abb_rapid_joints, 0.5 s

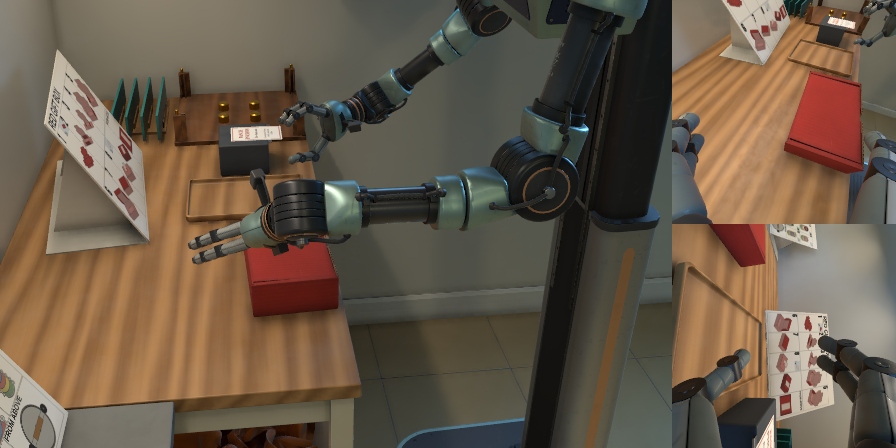R joints -21 32 64 158 -54 -134, 408 -383 122, 87 48 -13, 14 1 99, 71, tips 0 -45 145, 12 44 146, -12 43 147. L joints 9 5 83 56 -77 13, 524 93 173, 25 -76 -60, -95 -31 0, 126, tips 0 91 135, 12 -90 136, -12 -90 137. Torso joints 915. Base. Camera 571 1205 834, -14 -86 -50, -99 16 0
T_ROB_R: MoveAbsJ [-21.1,31.9,64.3,158.0,-53.7,-134.4], vmax, fine, tool0;
T_ROB_R: g_MoveTo 71.5;
T_ROB_R: Set_thumb [0.0,-45.0,145.3];
T_ROB_R: Set_index [11.5,43.7,146.5];
T_ROB_R: Set_middle [-11.5,43.5,146.8];
T_ROB_L: MoveAbsJ [8.8,5.0,83.2,56.1,-77.4,12.5], vmax, fine, tool0;
T_ROB_L: g_MoveTo 126.1;
T_ROB_L: Set_thumb [0.0,90.8,135.2];
T_ROB_L: Set_index [11.5,-89.7,136.2];
T_ROB_L: Set_middle [-11.5,-89.6,136.7];
Set_torso [915.1];
Set_base [0.0,0.0,0.0];

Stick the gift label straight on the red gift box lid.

T_ROB_R: MoveAbsJ [-20.2,31.9,62.3,158.0,-55.2,-134.2], vmax, fine, tool0;
T_ROB_R: Set_thumb [0.0,-45.3,145.3];
T_ROB_R: Set_index [11.5,44.0,146.5];
T_ROB_R: Set_middle [-11.5,43.0,146.7];
T_ROB_L: MoveAbsJ [8.7,4.1,83.8,54.7,-77.5,12.9], vmax, fine, tool0;
T_ROB_L: Set_thumb [0.0,90.2,134.9];
T_ROB_L: Set_index [11.5,-90.3,136.5];
T_ROB_L: Set_middle [-11.5,-90.0,136.5];
Set_base [-1.1,-30.8,-2.0];
